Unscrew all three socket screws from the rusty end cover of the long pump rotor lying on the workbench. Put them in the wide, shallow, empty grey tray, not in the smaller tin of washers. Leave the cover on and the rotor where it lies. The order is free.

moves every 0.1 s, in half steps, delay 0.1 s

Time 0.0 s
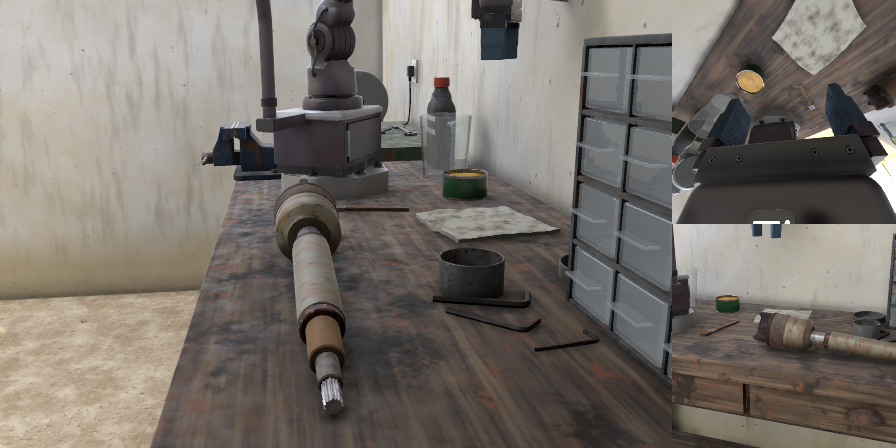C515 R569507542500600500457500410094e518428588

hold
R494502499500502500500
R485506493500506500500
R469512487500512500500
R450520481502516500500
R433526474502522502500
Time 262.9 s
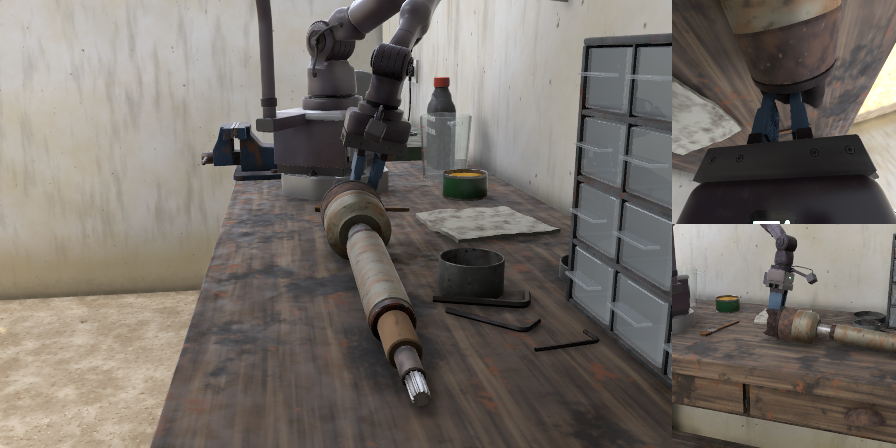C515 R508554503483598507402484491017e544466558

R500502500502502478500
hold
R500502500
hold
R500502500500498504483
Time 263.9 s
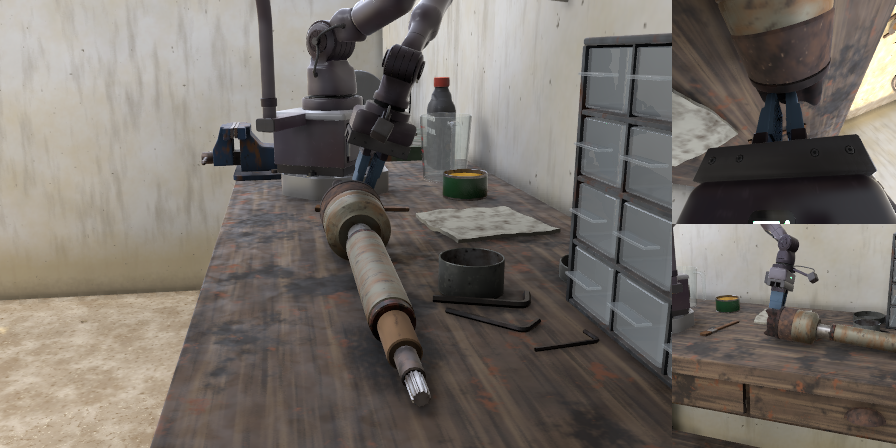C515 R508554503449586504415449489009e555476564

R500500500492490607500e568684566
R500500500496494565500e525614536
R500500500498498522500
hold
hold
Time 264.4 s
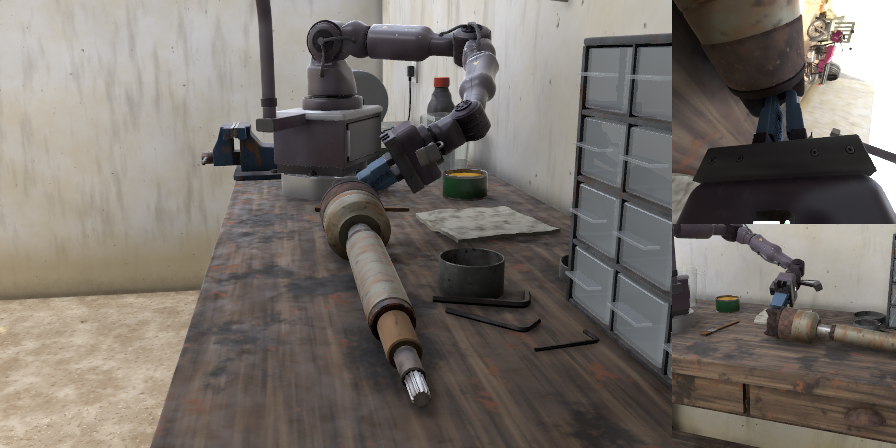C515 R508554503413549497451413489009e564502574

R502500500503502486510
R502500500505504465508
R500500502506506437500
R502500502506508413500
R502500500507508403500
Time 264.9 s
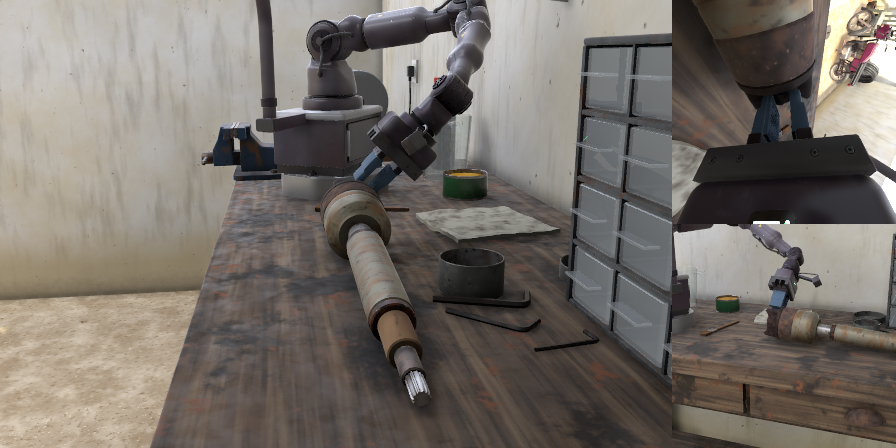C515 R508554504444583503418444489017e557479566

R500500500505508405500e383378435
R500498498503506427500
R502500498502502454500
R502500500502502478500
hold
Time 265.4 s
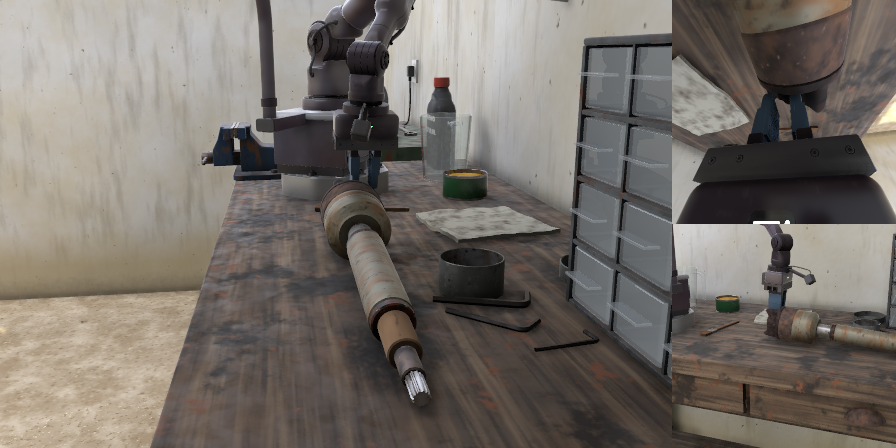C515 R509554503498600508400499492017e536460555

R500502500500500500500
hold
R500502500500500504483
R498504500500498520500
R498504502498496540500
R496504502497494573500
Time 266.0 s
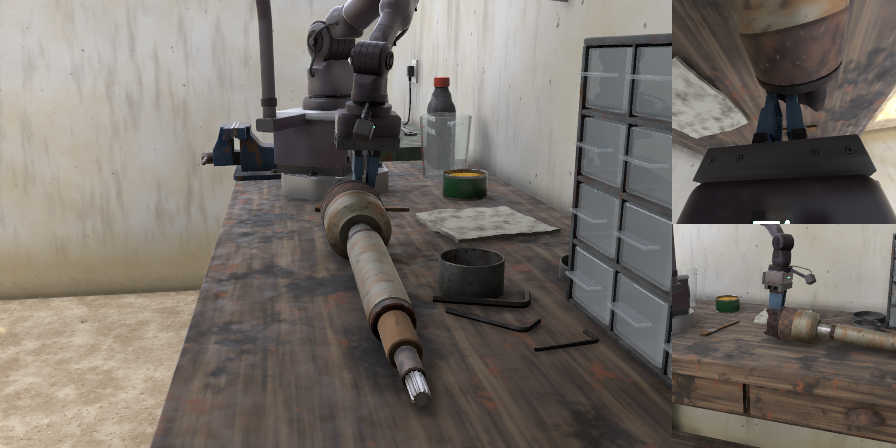C515 R509554503488599507401489492009e537461555

R498502502495492601500e627634570
R498502502492490613500e612676576
R498500500494490607500e568680564
R500500500496494565500
R500500500498498522500
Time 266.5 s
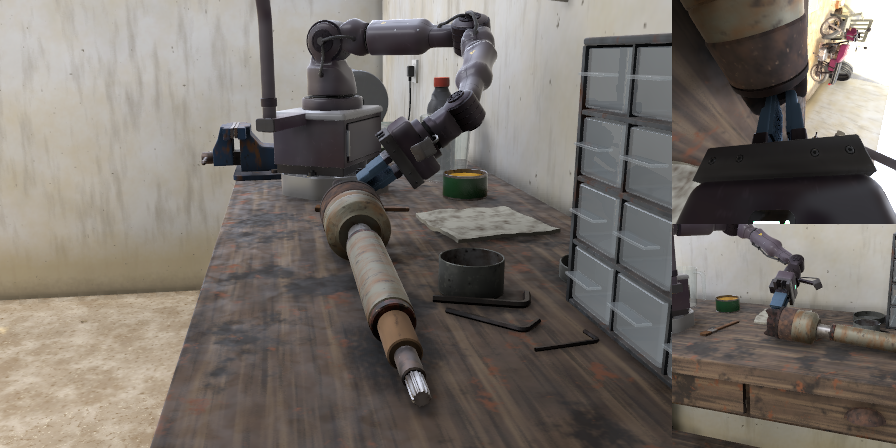C515 R508554503415553498448415489009e563497572

hold
hold
R502500500503502486510
R502500500505502465508
R500500500506506437500
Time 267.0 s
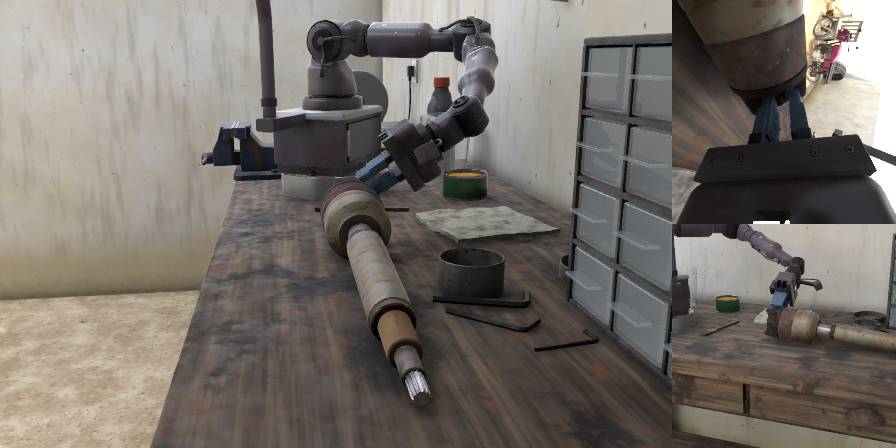C515 R508554503420560499440421489017e563495572

R500500502506508413500
R502500502507508403500e406352436
R502500500507508407500e383380435
R502498498503506427500e397422449
R502498498502504454500
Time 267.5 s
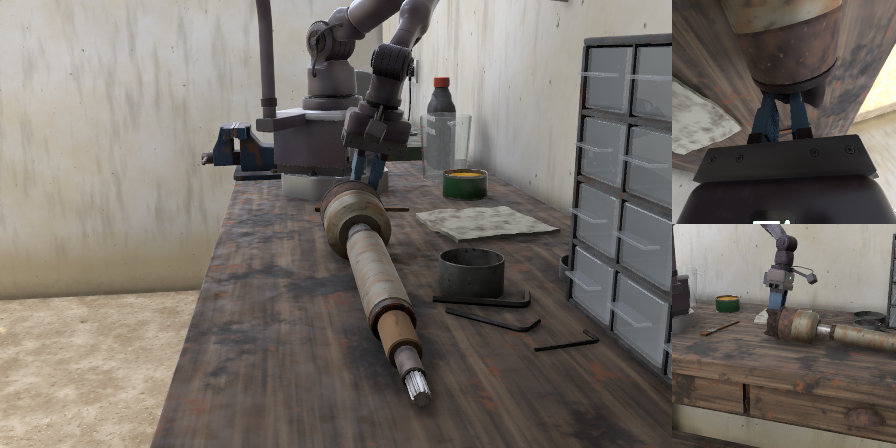C515 R508554504483598507402484491017e544465558

R500500500502502478500
hold
hold
R498504502500498520483
R498504502498496544500
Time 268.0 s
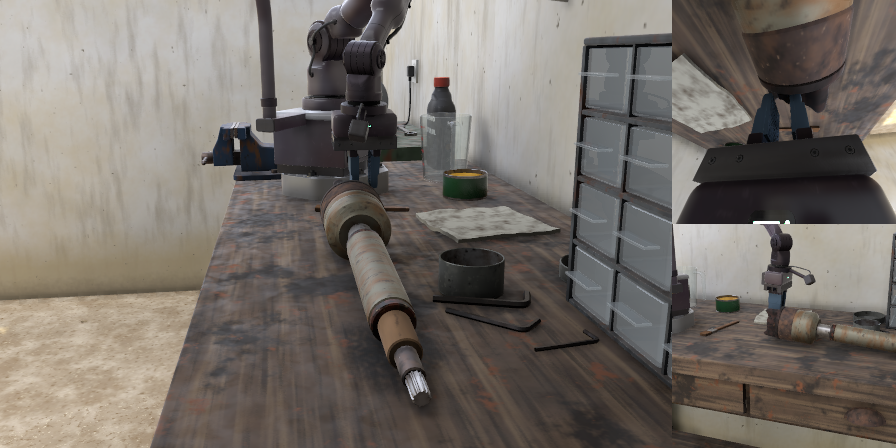C515 R508554504497600508400497492017e534460554

R500504502497494575500
R496500500493492599500e627632570
R498500500492490611500
R500498500494490607500
R502498500496492567500
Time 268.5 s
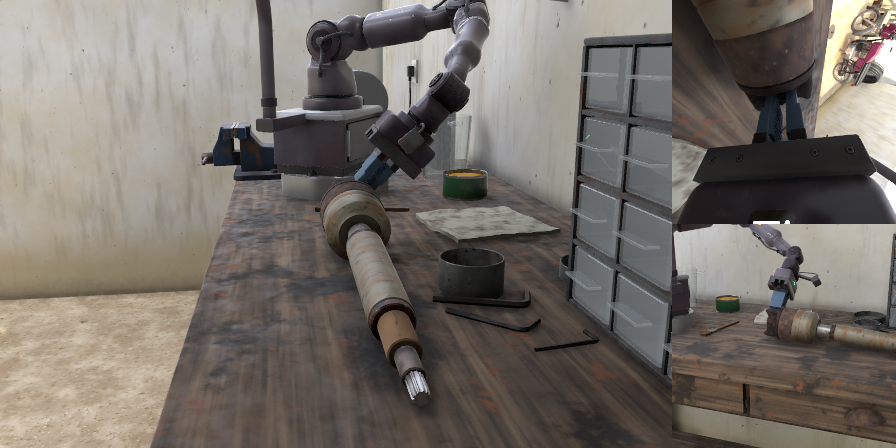C515 R508554504424565500435425489009e560487569

R500498500498498522500
hold
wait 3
R502498500
hold
hold
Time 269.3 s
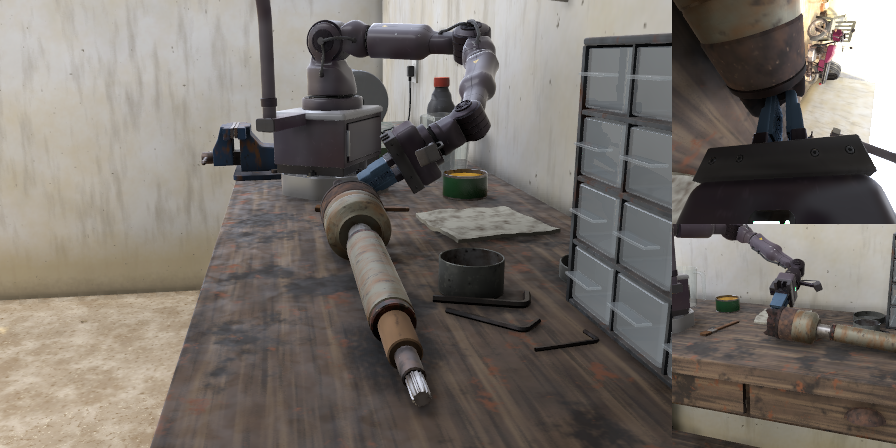C515 R508554504413550498451414489009e563501573

R500498500501496488510
R500498500503494470508
R502500500507498441500
R502502500510506415500e439356445
R500502502511508403500e401352431
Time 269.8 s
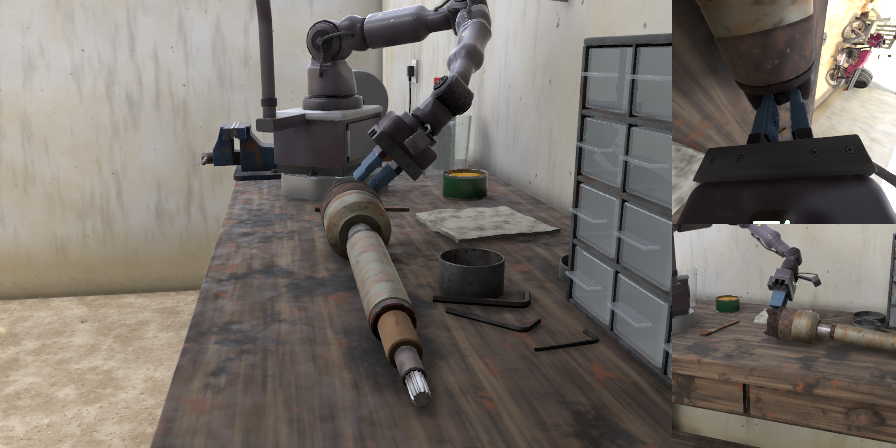C515 R508554504442581501419443486017e557479567

R500500500511508407500e379376431
R502498498507506429500e395422448
R502498498504504453500e429460466
R500500500502502476500
hold
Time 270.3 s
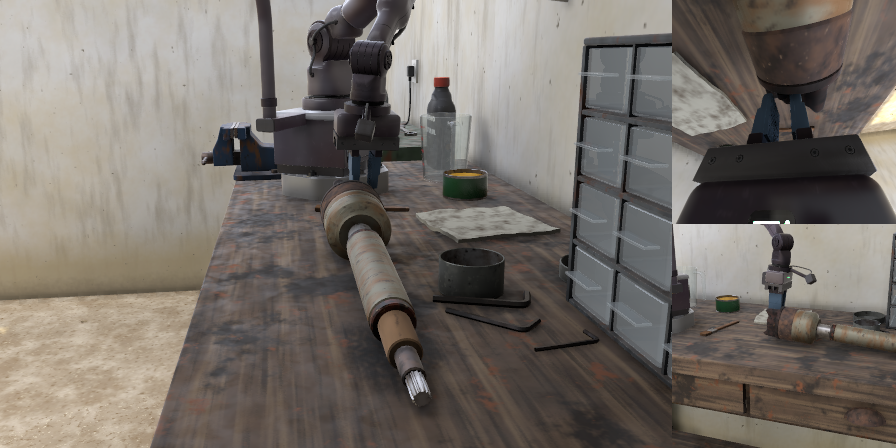C515 R508554503496600508401497488017e536460555

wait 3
R500502500
hold
R500504500
hold
hold
R500504502498498520483
R498504502496496543500
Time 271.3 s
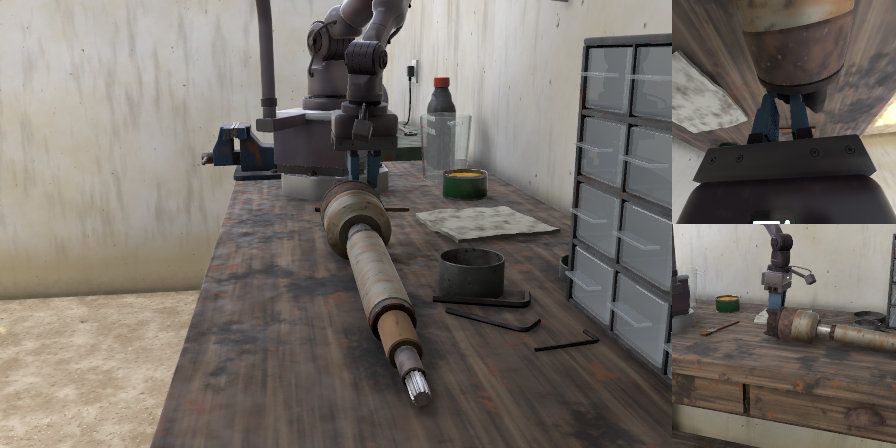C515 R508554504497600508401498488017e534459554

R498506502495494573500
R496504500491492599500e631636572
R500504500488490610500e614676580
R498502500488490604500e569682570
R500502500492492567500
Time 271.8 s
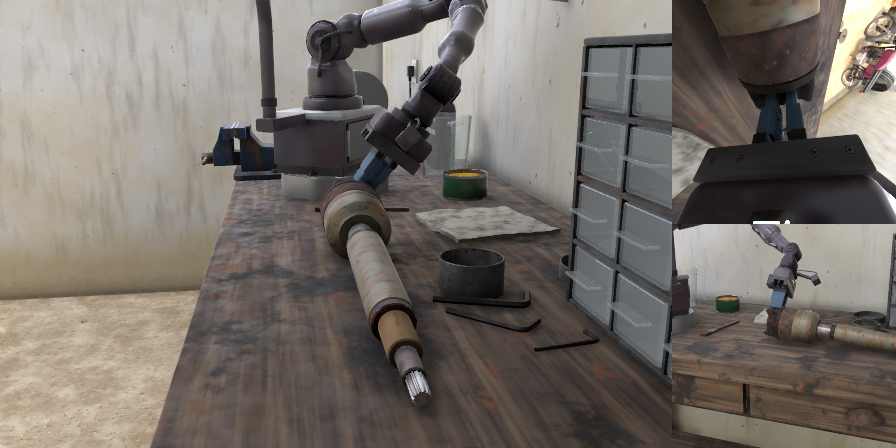C515 R508554504423564497437424486009e563496573

hold
hold
R500502500501500484510
R500502500503502466508
R500498500506506437500
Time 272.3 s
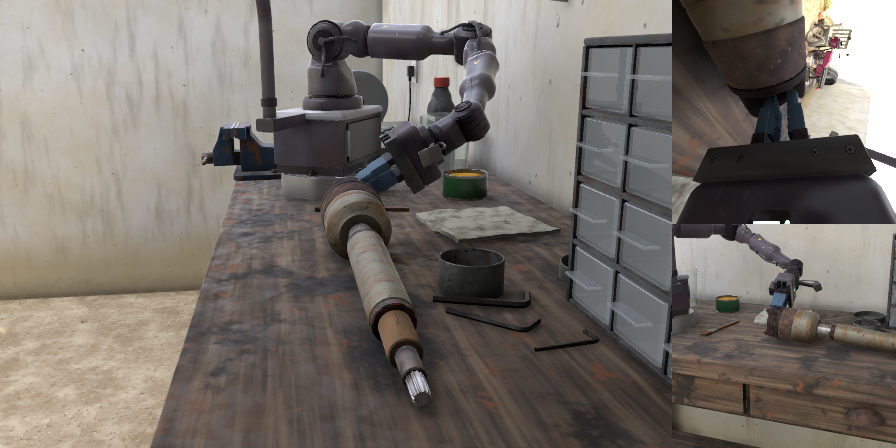C515 R508554504415552494449415486019e564499574

R502498500510508413500
R500500500511508403500
R500500500509508407500e379378431
R502498498507506429500
R502500500504502453500
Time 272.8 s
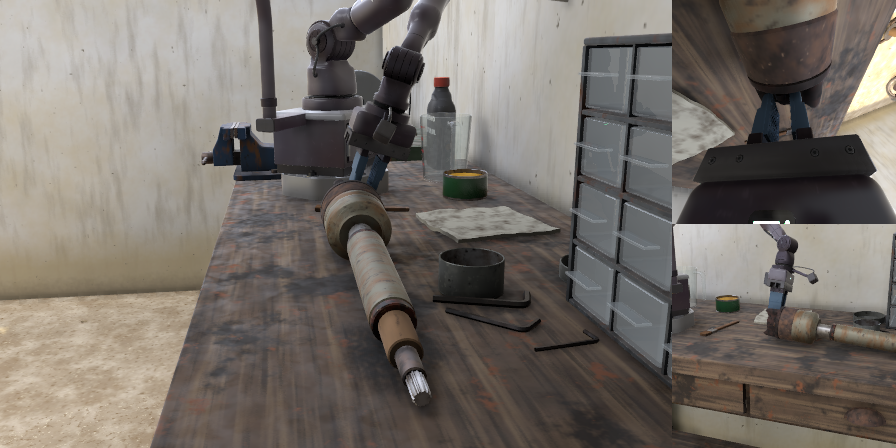C515 R508554504475597506404476487017e543464558

R502500500502502478500
R500502500501500494500
hold
hold
R500504500498498520483
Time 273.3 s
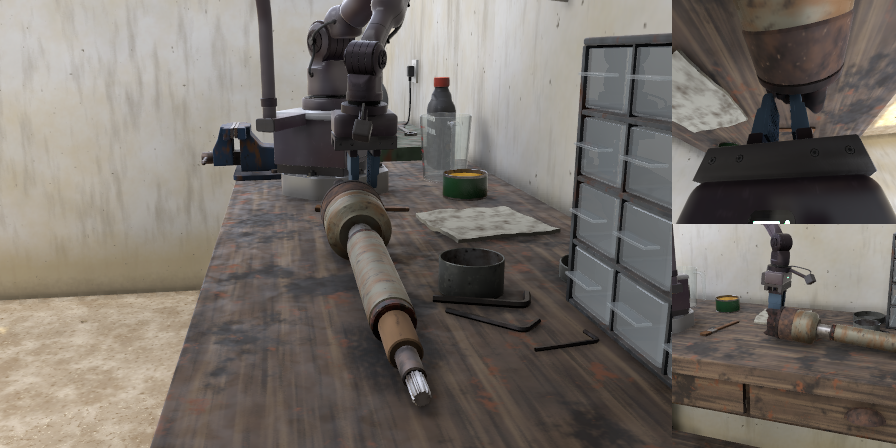C515 R508554504497600508401498488017e533459554

R500506502496496545500
R498506502493494575500
R496504500491492601500e635638574
R496504500488490612500e618680579
R498502500488490606500e573684570
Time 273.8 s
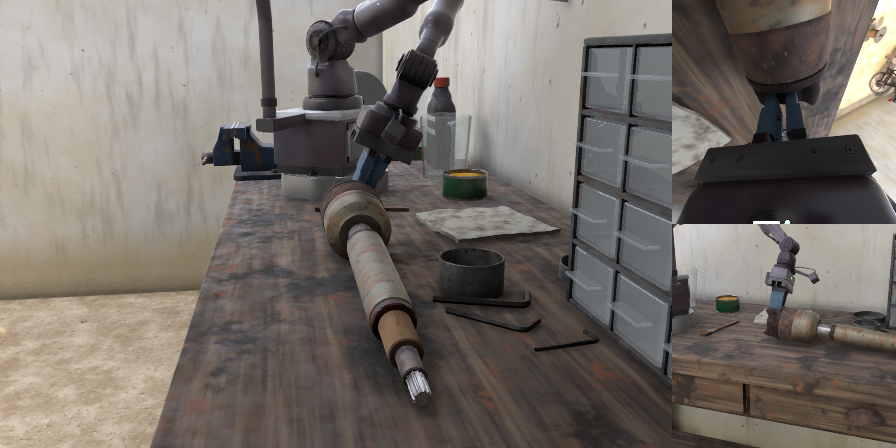C515 R508554504447585502416448485009e555476565

R500502500492494567500
R500502500496498524500
hold
hold
R500502500501500486510
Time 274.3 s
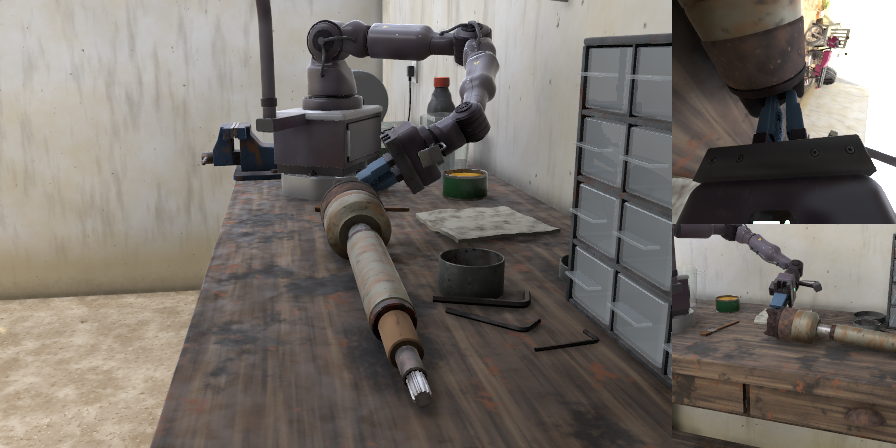C515 R508554504413548494453413487009e564501574

R502502500503502466508
R502498500506506439500
R502498500508508415500
R502500500509508403500e401350431
R502498500509508407500e379378431
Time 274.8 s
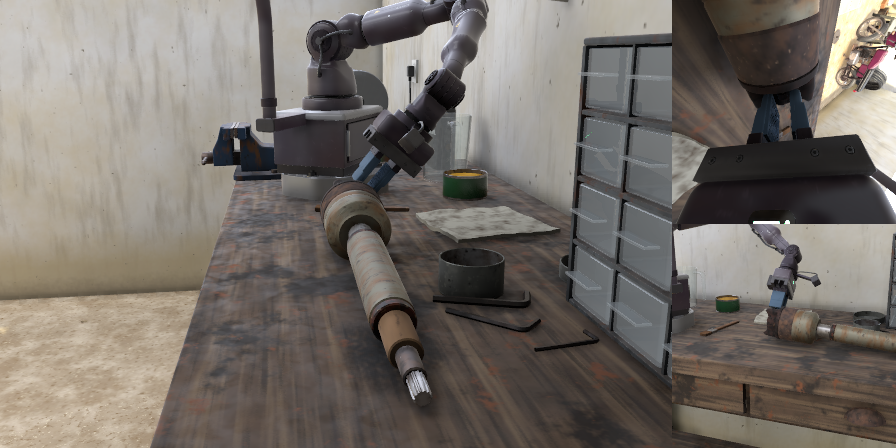C515 R508554504442582501419443486017e557478566

R502496498507506429500e395422448
R500498498504502453500
R500502500502500476500
R500502500
hold
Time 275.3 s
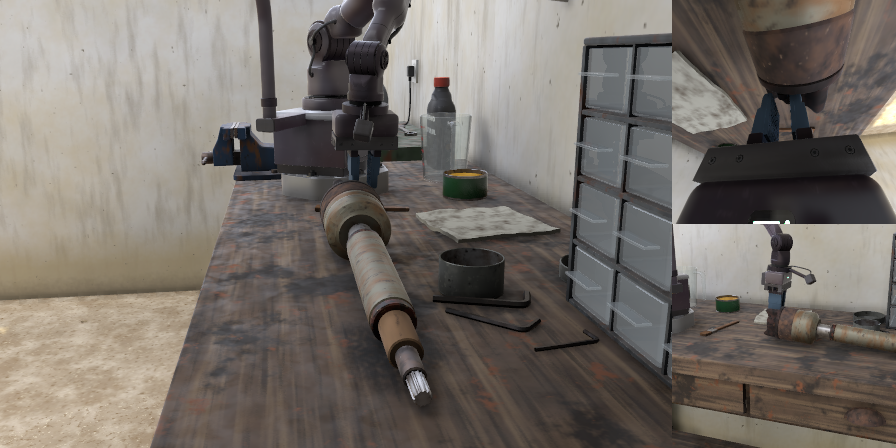C515 R508554504498600508401499488017e533459554

hold
R498504500498500522483
R498504500496498547500
R498506502495494575500
R496504500491490601500e635636574
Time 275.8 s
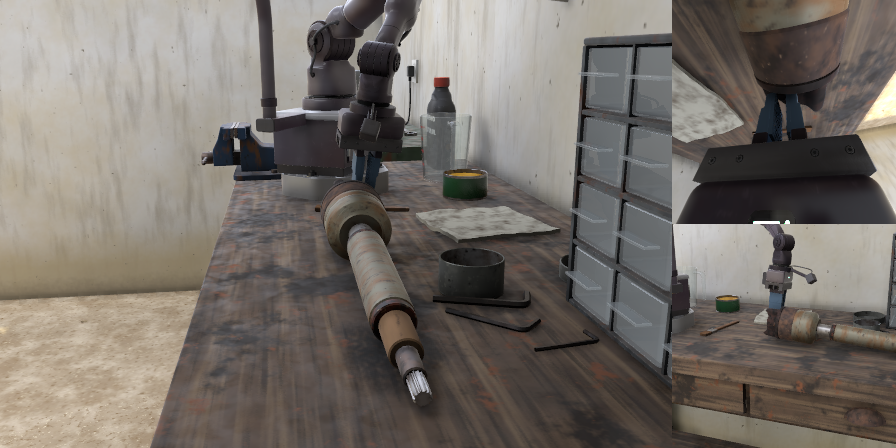C515 R508554504475597506404476487009e547467560

R498504500488490612500e618678581
R498502500488490606500e573684572
R500502500492492567500
R500502500496496524500
hold
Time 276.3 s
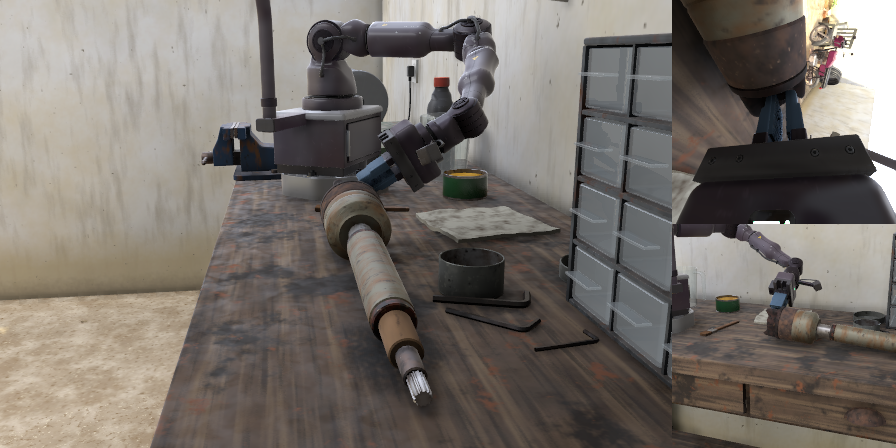C515 R508554504413549494452413487009e564501574

hold
R500502500501500486510
R502502500503502468508
R502500500506506439500
R502498500510508413500
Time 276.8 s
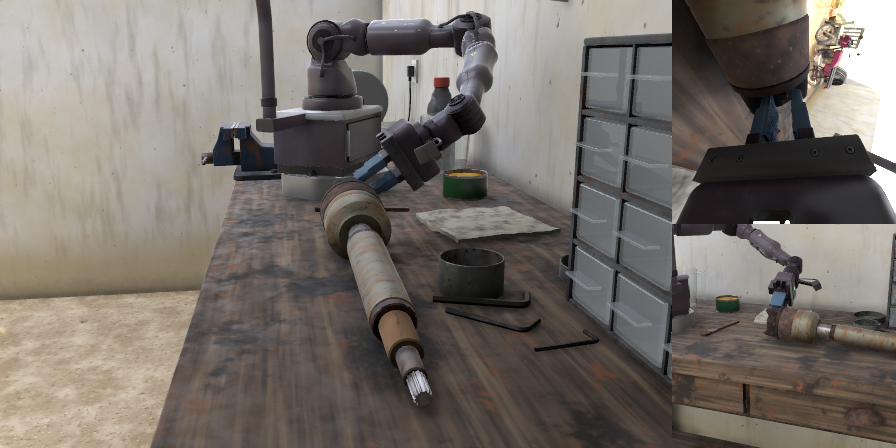C515 R508554504423563497438423486017e561487570

R500500500511508403500e399348431
R502498500509508407500e379378433
R502496498505506429500e395422450
R502498498504504453500e427460469
R500502500502500476500
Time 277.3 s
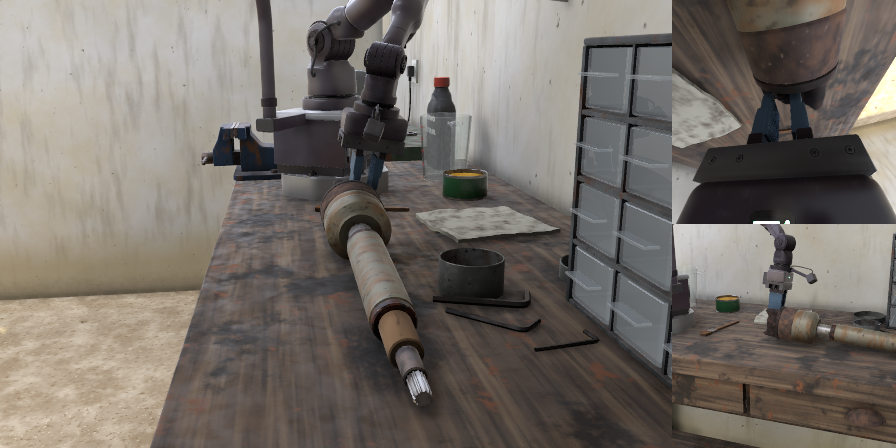C515 R508554504486599507402487488017e538461556

hold
hold
R498504500500500522483
R498504500496498547500
R498506502493492575500
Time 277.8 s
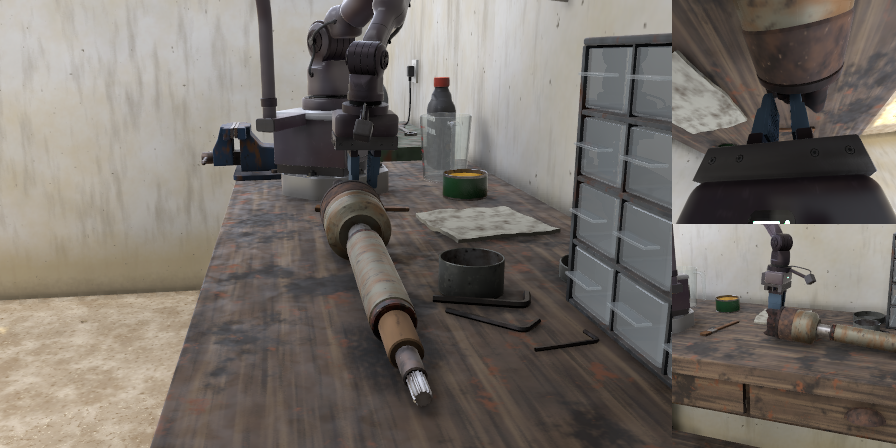C515 R508554504487599507402488488010e540462557

R496504500491490599500e635636574
R498504500488490610500
R500502500488490606500
R500502500492494569500
R500502500496496526500
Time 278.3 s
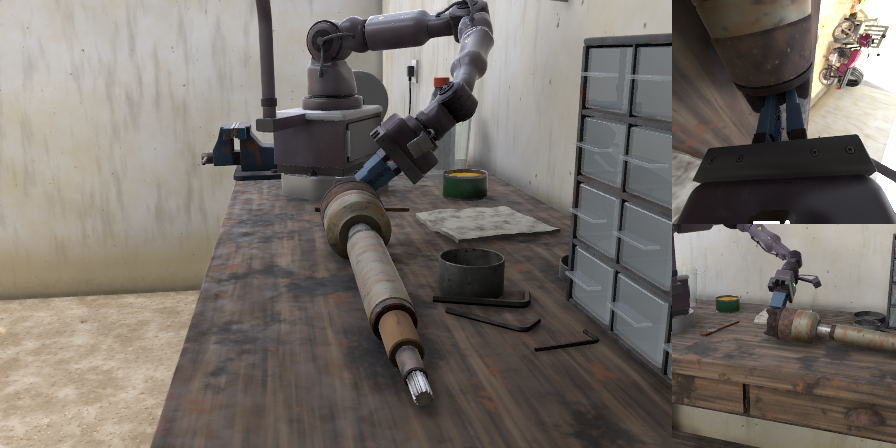C515 R508554504418558496443419486009e563495573

hold
hold
R500502500501500486510
R500500500503502466508
R500498500506506437500
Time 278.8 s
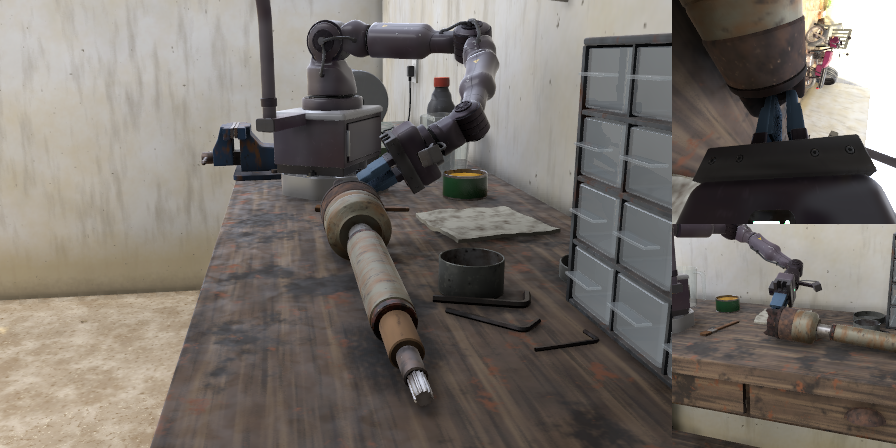C515 R508554504417555495446417486019e563494572

R504498500510508413500
R502500500509508405500e399352431
R502500498509508407500e379382433
R502498498507506427500
R500498498504502453500
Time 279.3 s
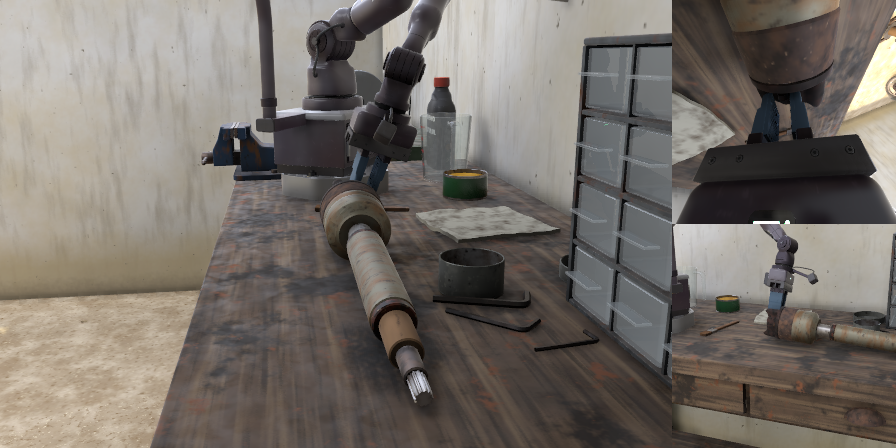C515 R508554504475597506404476487017e543464558

R500500500502500478500
hold
hold
hold
R498504500498498520483
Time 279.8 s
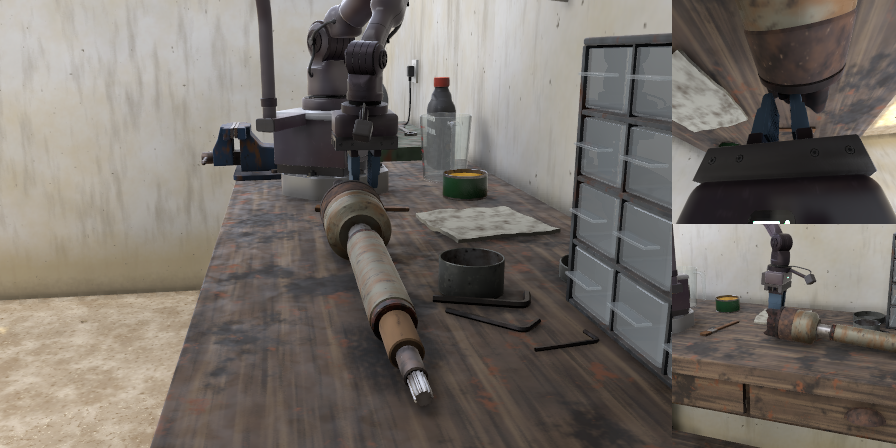C515 R509554504497600508401498488017e533458554

R496504500496498545500
R498506502493494577500
R496504500491492601500e637638574
R498504500488490610500
R498502500488490606500
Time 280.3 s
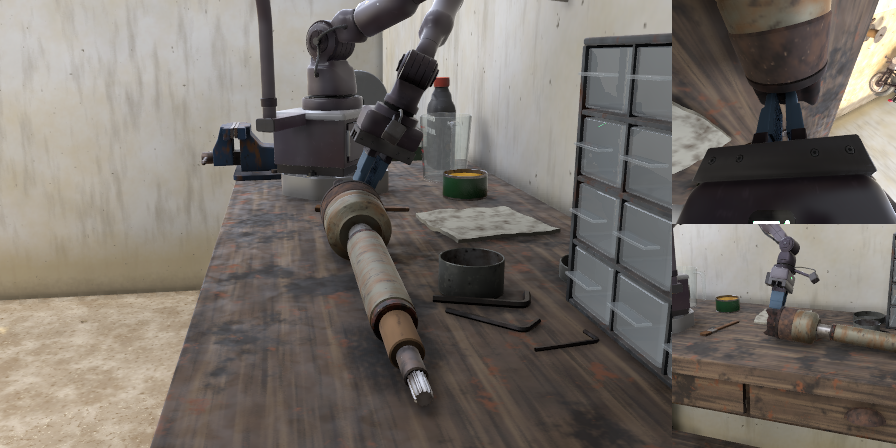C515 R508554504439579500422440486009e560485569

R500502500492494569500
R500502500496496526500
hold
hold
R500502500501502486510
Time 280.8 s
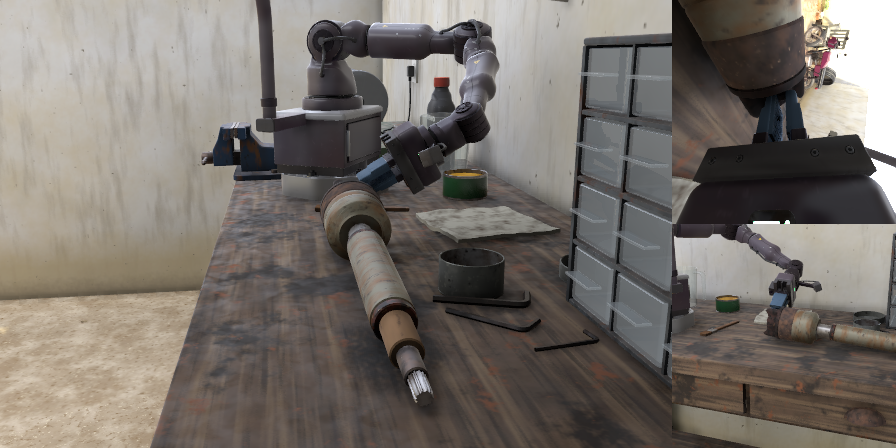C515 R508554504412548494453413487009e564500574

R502502500503504466508
R502502500506504437500
R502498500508506413500e437354446
R500498500509508405500
R500498500509508407500
